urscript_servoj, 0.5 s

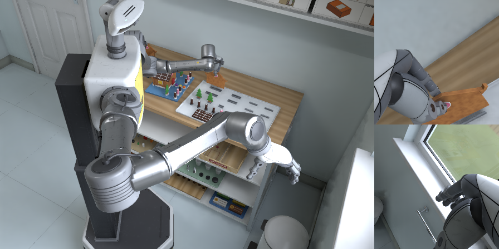R joints 78 108 -66 128 86 -61 46, 544 -443 495, 0 0 -100, 100 0 0, 104, tips 9 -10 133, 25 112 135, 7 113 135, -11 113 131. L joints 2 41 0 103 5 -86 67, 522 607 127, 3 4 -100, -49 -87 -5, 0, tips 17 -40 134, 18 -58 136, 7 -48 69, -11 -45 61. Torso joints 843. Base. Camera 251 -1039 1265, 5 72 -69, 100 -3 4
servoj([1.3645, 1.8807, -1.1494, 2.2278, 1.4963, -1.0652, 0.7979]) # right
rq_move(0) # right
set_thumb([0.009, -0.010, 0.133]) # right
set_index([0.025, 0.112, 0.135]) # right
set_middle([0.007, 0.113, 0.135]) # right
set_ring([-0.011, 0.113, 0.131]) # right
servoj([0.0412, 0.7153, 0.0040, 1.7909, 0.0907, -1.4992, 1.1665]) # left
rq_move(255) # left
set_thumb([0.017, -0.040, 0.134]) # left
set_index([0.018, -0.058, 0.136]) # left
set_middle([0.007, -0.048, 0.069]) # left
set_ring([-0.011, -0.045, 0.061]) # left
set_torso([0.843])
set_base([0.000, 0.000, 0.0000])

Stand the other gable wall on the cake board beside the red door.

servoj([1.3647, 1.8792, -1.1493, 2.2258, 1.4965, -1.0661, 0.7971]) # right
servoj([-0.1794, 0.8027, 0.2164, 1.9878, 0.2298, -1.5250, 1.1015]) # left
set_thumb([0.018, -0.051, 0.130]) # left
set_index([0.020, -0.048, 0.132]) # left
set_middle([0.007, -0.049, 0.067]) # left
set_ring([-0.011, -0.046, 0.060]) # left
set_base([0.000, 0.000, 0.0002])
